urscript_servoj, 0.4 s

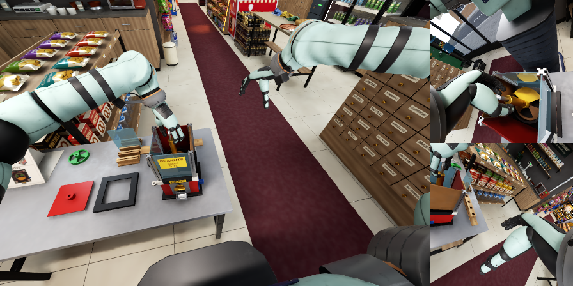R joints 101 82 -88 109 111 -58 36, 511 -233 381, 0 0 -100, 87 50 0, 81, tips 13 -10 103, 18 89 104, 3 90 105. L joints 87 37 -68 75 150 -106 -46, 476 46 295, 10 10 -99, 70 70 14, 31, tips 13 -18 105, 18 -62 105, 3 -62 105. Torso joints 301. Base. Head -12 45. Camera 109 -18 667, 64 -15 -76, -21 -98 1
servoj([1.7664, 1.4390, -1.5407, 1.8957, 1.9369, -1.0070, 0.6257]) # right
rq_move(0) # right
set_thumb([0.013, -0.010, 0.103]) # right
set_index([0.018, 0.089, 0.104]) # right
set_middle([0.003, 0.090, 0.105]) # right
servoj([1.5171, 0.6383, -1.1949, 1.3061, 2.6183, -1.8416, -0.8049]) # left
rq_move(156) # left
set_thumb([0.013, -0.018, 0.105]) # left
set_index([0.018, -0.062, 0.105]) # left
set_middle([0.003, -0.062, 0.105]) # left
set_torso([0.301])
set_base([0.000, 0.000, 0.0000])
set_head([-0.2084, 0.7865])

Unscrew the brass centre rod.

servoj([1.4786, 0.6251, -1.1946, 1.3057, 2.5705, -1.8140, -0.8296]) # left
rq_move(158) # left
set_thumb([0.013, -0.019, 0.104]) # left
set_index([0.018, -0.061, 0.105]) # left
set_middle([0.003, -0.061, 0.105]) # left
set_base([0.000, 0.000, -0.0001])
set_head([-0.2058, 0.7865])
